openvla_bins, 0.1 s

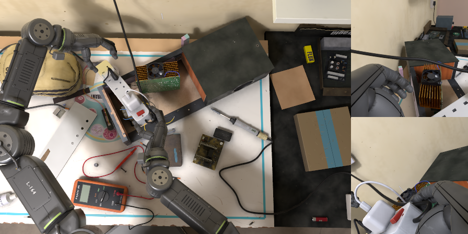R -97 1 1001, -68 -56 47, 70 -68 22, 44, tips 10 17 104, 18 75 105, 3 72 106, -10 62 102, -23 63 92. L -208 -161 1022, 37 61 70, -78 61 -12, 55, tips 13 -5 104, 18 -73 105, 3 -73 105, -10 -74 102, -23 -76 92. Camera 1191, 0 -19 -98

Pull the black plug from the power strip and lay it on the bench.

128 128 128 128 128 128 93 128 128 128 128 128 128 128 128 128 128 128 128 128 128 128 127 127 129 128 128 128 175 128 128 128 128 128 128 128 128 128 128 128 128 128 128 128
